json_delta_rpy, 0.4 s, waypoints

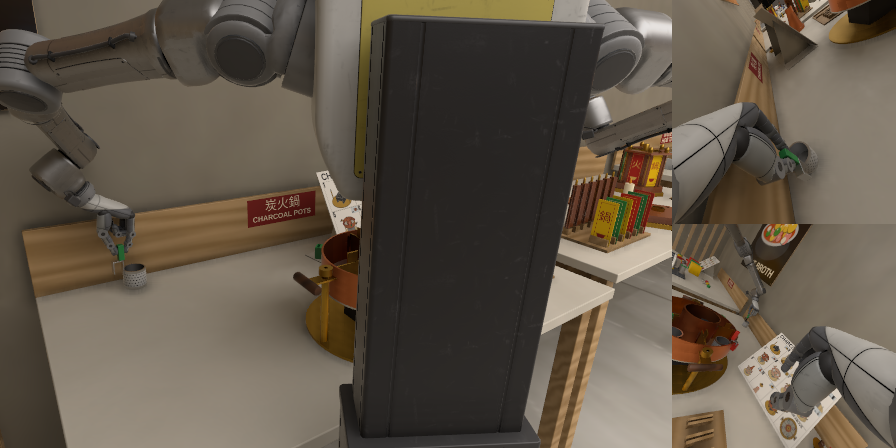R 546 -354 322, 12 41 -90, 24 87 43, 21, tips 14 25 134, 16 78 136, 7 47 80, -11 43 72. L 516 601 111, 0 0 -100, -62 79 -1, 0, tips 16 -37 134, 17 -61 135, 7 -47 74, -11 -44 66. Base. Camera -595 183 577, 94 -9 -34, -9 -100 3

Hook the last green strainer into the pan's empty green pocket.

{"right": {"position": {"x": -0.1, "y": -0.4, "z": -0.1}, "rotation": {"roll": 0.1, "pitch": 0.0, "yaw": 0.0}, "grip": 0.20, "thumb": {"thumb_x": -0.1, "thumb_y": 0.7, "thumb_z": 0.1}, "index": {"index_x": 0.6, "index_y": -1.1, "index_z": -0.6}, "middle": {"middle_x": -0.2, "middle_y": 0.0, "middle_z": -0.7}, "ring": {"ring_x": 0.8, "ring_y": 0.0, "ring_z": -0.4}}, "left": {"position": {"x": -0.9, "y": 0.3, "z": 65.6}, "rotation": {"roll": 0.1, "pitch": 0.0, "yaw": -10.6}, "thumb": {"thumb_x": 5.0, "thumb_y": -38.0, "thumb_z": -19.0}, "index": {"index_x": 8.1, "index_y": 36.2, "index_z": -21.2}, "middle": {"middle_x": 0.1, "middle_y": -0.1, "middle_z": -4.6}, "ring": {"ring_x": 0.0, "ring_y": -1.8, "ring_z": -4.9}}, "base": {"forward": 0.4, "left": 0.2, "turn_left": 0.0}}
